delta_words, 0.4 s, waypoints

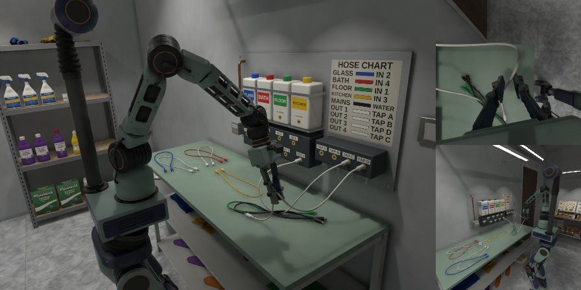R 168 500 909, 23 95 -22, -69 0 -72, 23. Base. Camera 700, -2 32 95, 100 6 0

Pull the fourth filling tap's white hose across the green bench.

R left 9 down 6 away 21 ccw 17 tipright 1 B500500500
